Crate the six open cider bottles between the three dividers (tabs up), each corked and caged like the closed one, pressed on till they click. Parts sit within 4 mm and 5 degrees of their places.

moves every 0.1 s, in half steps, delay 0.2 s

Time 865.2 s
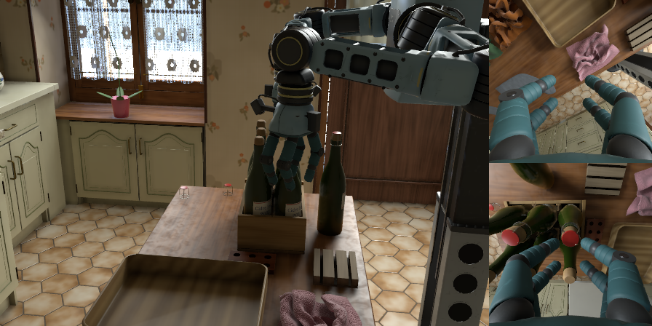C520 R530600582500600500492500400024t518479631i519520631m481521631r481479631e554539654 L524587464500600500567500574038t519527631i519473631m481473631r481526631e595539436

Rt500505500i500494500m500495500r500504500
Rt500505500i500494500m500495500r500504501
Rt500505500m500495500r500504501
Rm500496500r500505500
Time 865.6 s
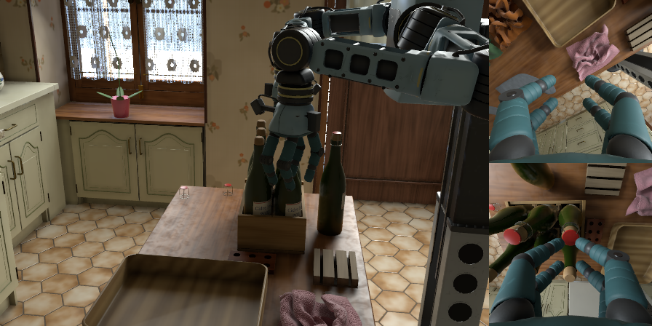C520 R530600582500600500492500400012t518485631i519514631m481515631r481483631e554539654 L524587464500600500567500574038t519527631i519473631m481473631r481526631e595539436

Ri500497499m500498499r500502499
R503500502t500505498i500493497m500493497r500507497
R503508502t500501500i500500499m500499500r500503500
R503516502i500502501
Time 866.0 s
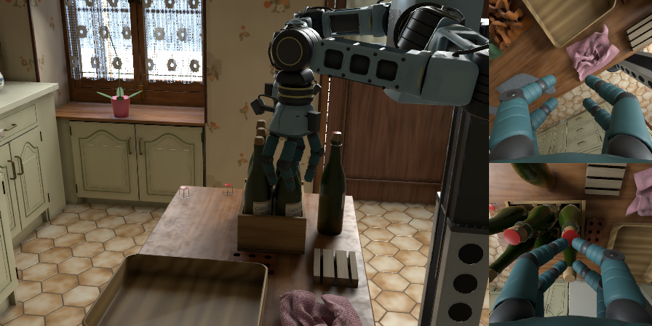C520 R530600582500600500492500400003t518490631i519509631m481510631r481488631e554539654 L524587464500600500567500574038t519527631i519473631m481473631r481526631e595539436

R503520502i500503501
R502520501
R502526501t500498501
R500530503t500497501
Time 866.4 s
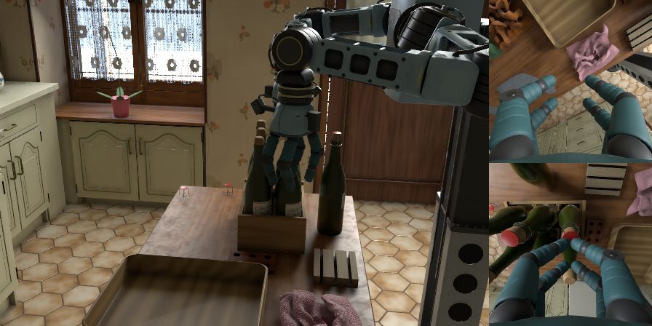C520 R530601582500600500492500400000t519492630i519508630m481509631r481491631e554539654 L524587464500600500567500574038t519527631i519473631m481473631r481526631e595539436

R500532503t500496502i500504502
R500534503t500496503i500504503
Rt500499501i500500501m500496498r500505498
R500532503t500504499i500493497m500489495r500512494
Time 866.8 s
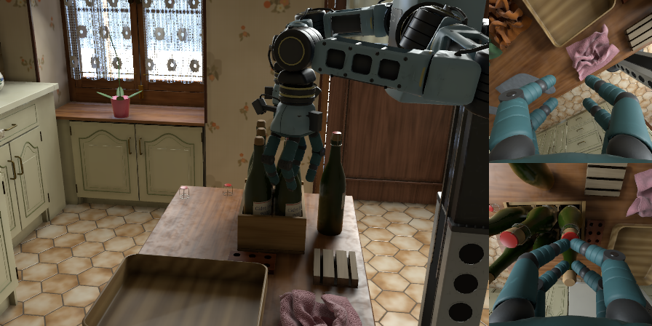C520 R530602582501600500492500400000t518493629i519507629m481509631r481491631e554540654 L525587464500600500567500574038t519527631i519473631m481473631r481526631e595539436

R498502503500500500500t500508496i500486493m500482491r500518490
R498500503t500509496i500485493m500483491r500517491
Rt500508497
L502498501
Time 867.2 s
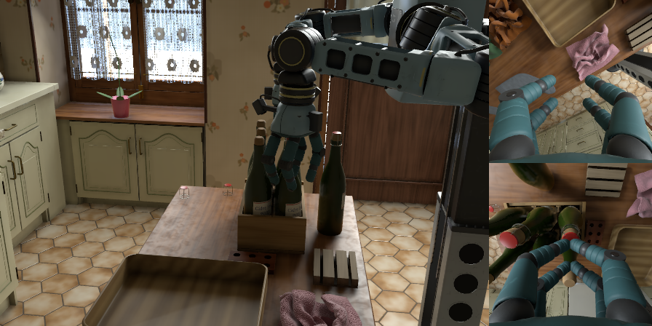C520 R530602582502600500492501400000t518494628i519506628m481506629r481494629e554540654 L525587464500600500567500574038t519527631i519473631m481473631r481526631e595539436

hold
Rt500509497i500486493m500483491r500517491
R504496501t500495503i500505503m500503502r500497502
R506488502499500504500t500500501i500498499m500496498r500504498
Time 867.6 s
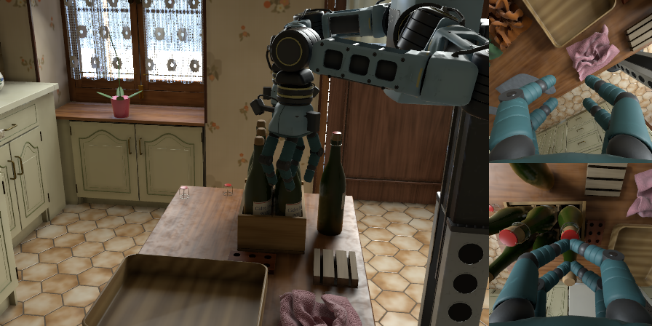C520 R530602582501600500492500400000t518494628i519505628m481505629r481495629e554540654 L524587464500600500567500574038t519527631i519473631m481473631r481526631e595539436

R509486501t500499500i500499499m500497498r500503498
Rt500494501i500506501m500505500r500495500
R504496501499500502500t500486501i500515502m500514501r500486501
Rt500485501i500517502m500517501r500483501
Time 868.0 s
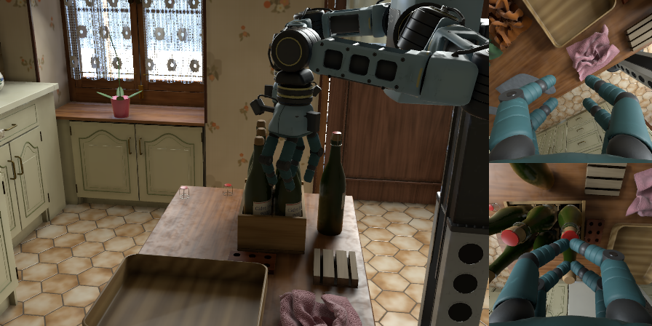C520 R530601582500600500492500400000t518492630i519506629m481506630r481494630e554539654 L524587464500600500567500574038t519527631i519473631m481473631r481526631e595539436

Rm500513501r500487501
hold
hold
hold
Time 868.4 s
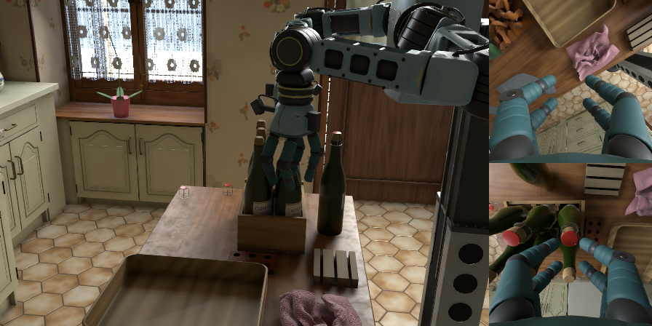C520 R530600581499600500492500400029t518477631i519522631m481522631r481478631e554539655 L524587464500600500567500574038t519527631i519473631m481473631r481526631e595539436

R503504502
R503512502
R503520502
R502522501
R502516501
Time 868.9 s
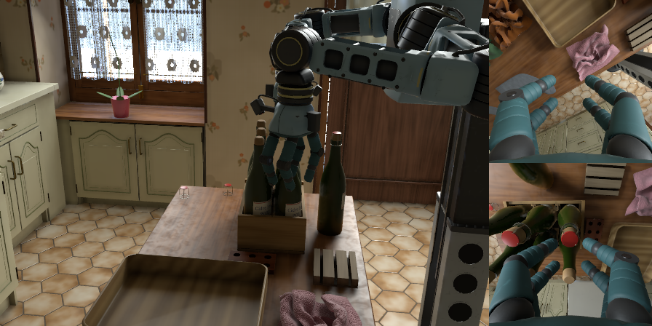C520 R531601582499600500492500400032t518476631i519524631m481524631r481476631e554540655 L524587464500600500567500574038t519527631i519473631m481473631r481526631e595539436

hold
R503502502
hold
hold
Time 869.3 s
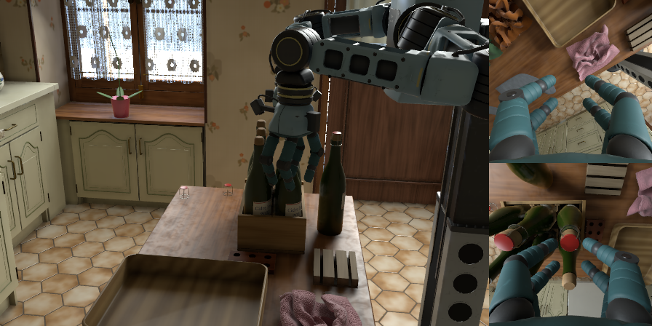C520 R530604581499600500492500400032t518476631i519524631m481524631r481476631e554541654 L524587464500600500567500574038t519527631i519473631m481473631r481526631e595539436

Rt500505500i500495500m500495500r500505500
hold
Rt500505500i500495500m500495500r500505500
Rt500499500i500499500m500495500r500505500
Rt500503499i500495499m500497499r500503499
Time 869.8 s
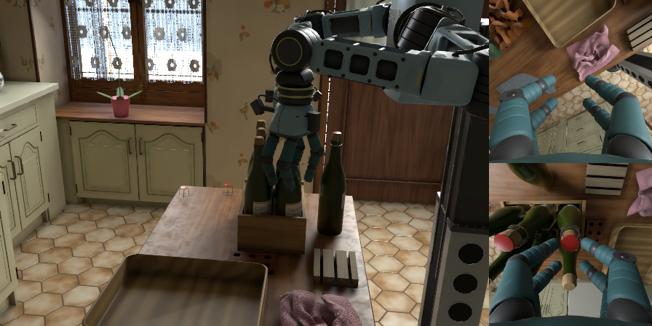C520 R531604582499600500492500400026t518479631i519521631m481520631r481480631e554541654 L524587464500600500567500574038t519527631i519473631m481473631r481526631e595539436

Rt500505498i500492497m500495498r500505498
R502498501
R502494501t500506499i500492498m500496499r500504499
R502490501
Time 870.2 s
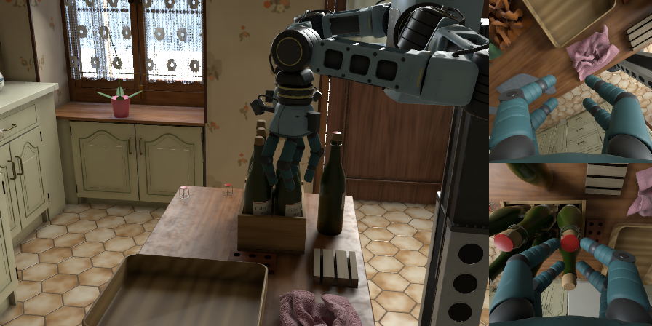C520 R530604582499600500492500400025t518479631i519520631m481515630r481485630e554541654 L524587464500600500567500574038t519527631i519473631m481473631r481526631e595539436

R503486502m500499500
R503486502
hold
Rt500505499i500493498m500498500r500501500
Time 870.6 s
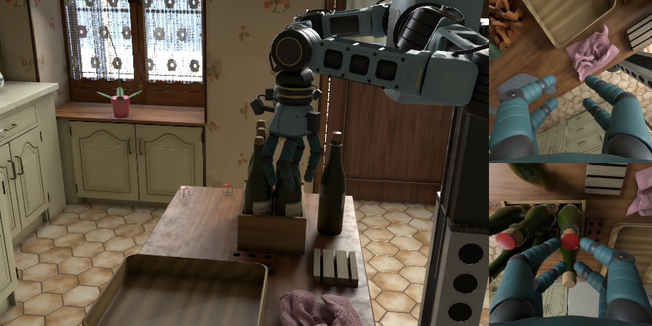C520 R530603582499600500492499400023t518480631i519520631m481513629r481488629e554541654 L524587464500600500567500574038t519527631i519473631m481473631r481526631e595539436

Rt500504499i500495499r500502500
R502500501
hold
R502488504t500501500i500498499m500501500r500499500
R504468508t500497500i500503500m500506501r500494501
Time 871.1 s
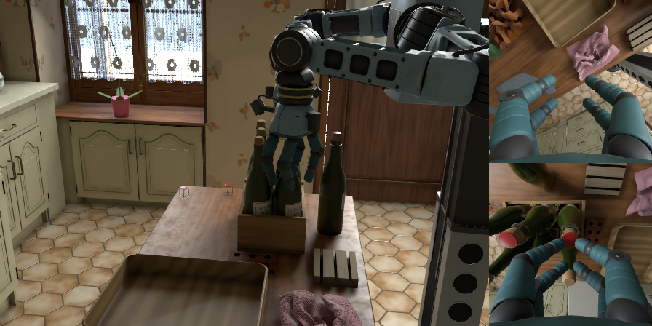C520 R530602582499600500492500400011t518486630i519514630m481511629r481489629e554540655 L524587464500600500567500574038t519527631i519473631m481473631r481526631e595539436

R507454525t500492501i500509501m500511502r500488502
R512452548t500490501i500511502m500512502r500488502
R517464579i500508501
R522478607e567478582
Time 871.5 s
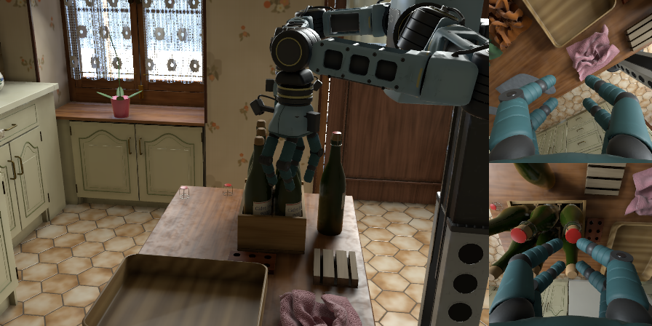C520 R531597584499600499492499400021t518481631i519518630m481518631r481482631e555538656 L524587464500600500567500574038t519527631i519473631m481473631r481526631e595539436

R525490623t500499500m500502500r500498500
R526496629
R526500632501498498500
R526502632
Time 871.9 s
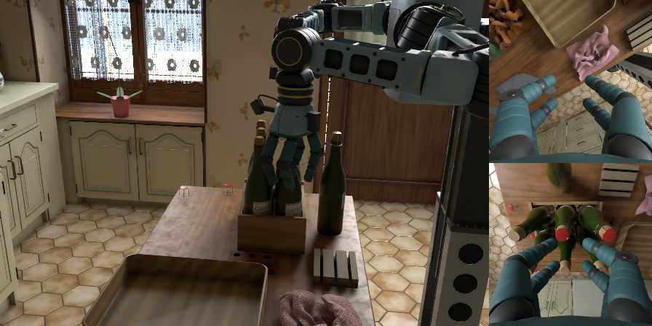C520 R534593602499600499492499400031t518476631i519524631m481524631r481476631e566535670 L524587464500600500567500574038t519527631i519473631m481473631r481526631e595539436

R527504630
R526510629
R524522628
R524534625
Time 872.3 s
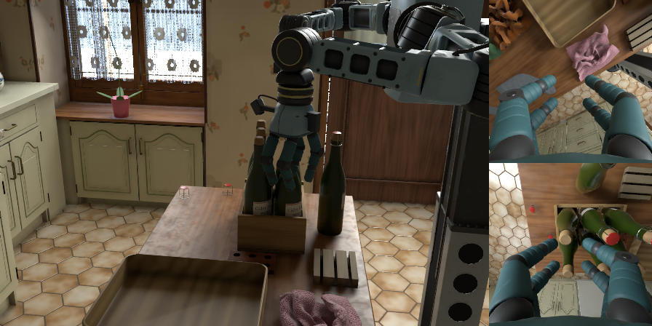C520 R538593626499600499493499400031t518476631i519524631m481524631r481476631e586534683 L524587464500600500567500574038t519527631i519473631m481473631r481526631e595539436

R523550619503498500500
R523568609
R519586594
R514602576
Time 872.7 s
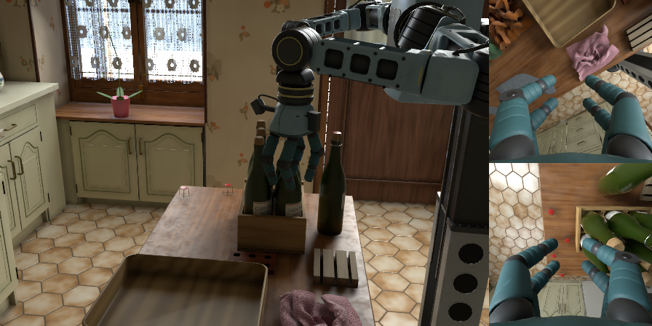C520 R542600647499600499493499400031t518476631i519524631m481524631r481476631e605534688 L524587465500600500567500574038t519527631i519473631m481473631r481526631e595539436

R511614557
R510622541
R506626529
R505628521500498503500e459532493
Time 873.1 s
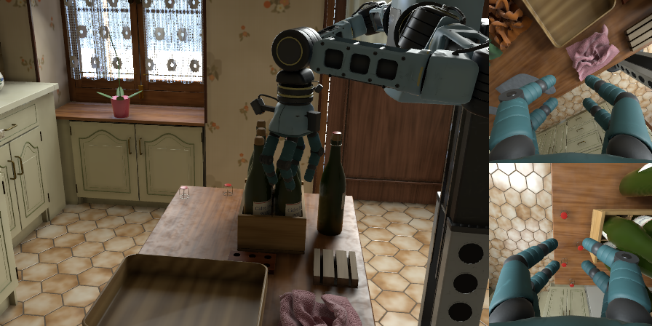C520 R544618661500600499493499400031t518476631i519524631m481524631r481476631e611535688 L524587465500600500567500574038t519527631i519473631m481473631r481526631e595539436

R505630513e451534490
R503630510
R502628504
R500622500
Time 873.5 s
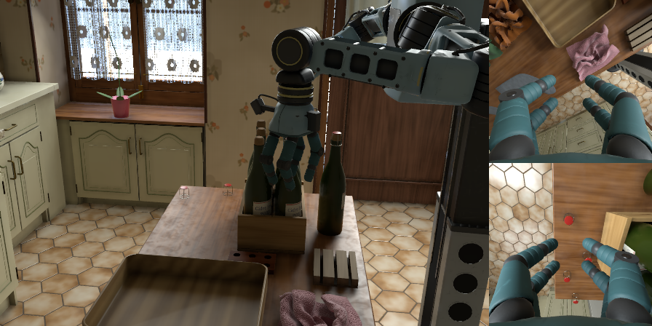C520 R544642665499600499494499400032t518476631i519524631m481524631r481476631e604541687 L524587465500600500567500574038t519527631i519473631m481473631r481526631e595539436

R501606498
R501584498
R501556498
R501528498
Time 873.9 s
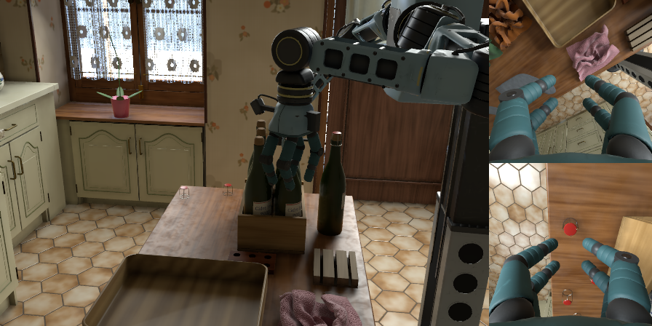C520 R544663665499600499494499400032t518476631i519524631m481524631r481476631e595550683 L524587465500600500567500574038t519527631i519473631m481473631r481526631e595539436

hold
hold
hold
hold
hold
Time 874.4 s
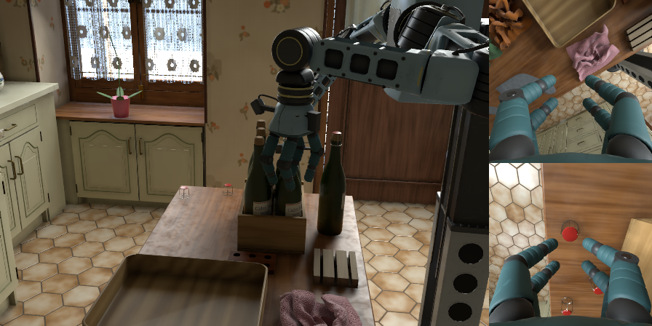C520 R544668665499600500494499400032t518476631i519524631m481524631r481476631e592554681 L524587464500600500567500574038t519527631i519473631m481473631r481526631e595539436

R501500498
hold
R501500498
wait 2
R502500501500506500500
R503500502500514500500
R504502505500524500500
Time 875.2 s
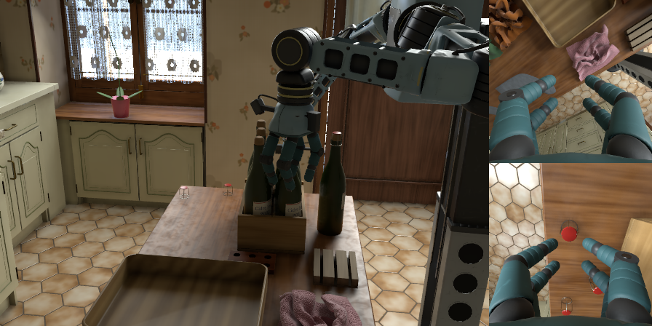C520 R544668665499600500494499400032t518476631i519524631m481524631r481476631e592555681 L524587464500600500567500574038t519527631i519473631m481473631r481526631e595539436

R504504505500532500500
R505506506500536500500
R505508506500538500500
R505508506500540500500
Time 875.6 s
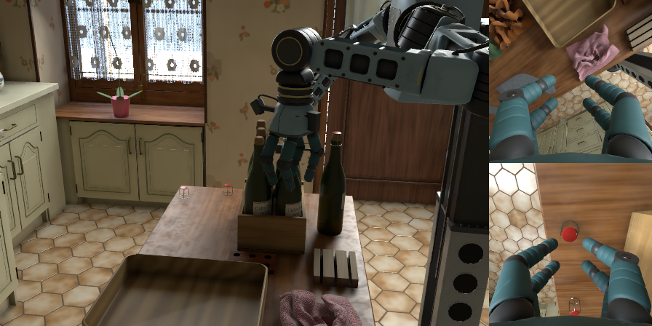C520 R544668666499600500482500402032t518476631i519524631m481524631r481476631e593555681 L524587464500600500567500574038t519527631i519473631m481473631r481526631e595539436

R504508508498538499500
R505510506498534499500e492504497
R504512505500528500500
R502514504500520500500
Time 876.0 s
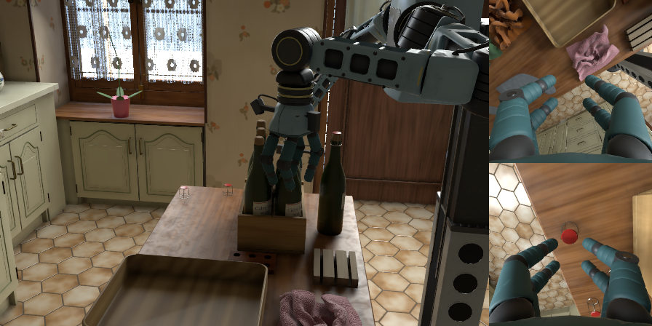C520 R545670667499600500456499410032t518476631i519524631m481524631r481476631e593556680 L524587464500600500567500574038t519527631i519473631m481473631r481526631e595539436

R502518501
R503520500500504500500
R503518500
R503512500
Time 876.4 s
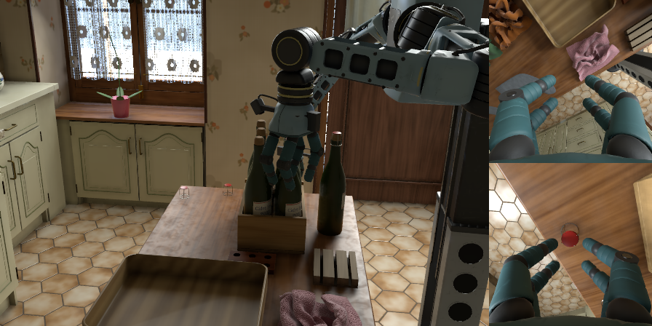C520 R545673667499600499446499416032t518476631i519524631m481524631r481476631e592557679 L524587465500600500567500574038t519527631i519473631m481473631r481526631e595539436

hold
hold
Rt500505500i500495500m500495500r500505500
hold
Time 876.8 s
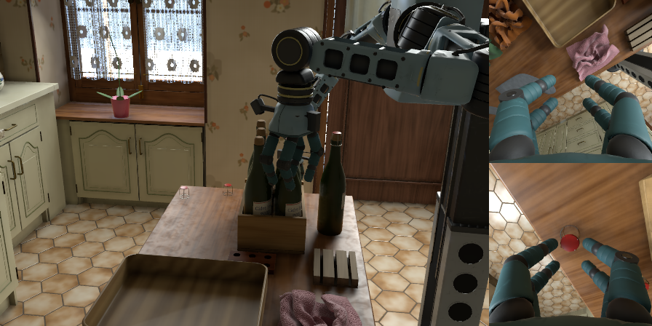C520 R545675667500600500446499416032t518476631i519524631m481524631r481476631e591559678 L524587465500600500567500574038t519527631i519473631m481473631r481526631e595539436

Rt500505500i500495500m500495500r500505500
Rt500499500i500501500m500495500r500505500
Rt500503499i500495499m500496499r500504499
Rt500505499i500492498m500495498r500505498
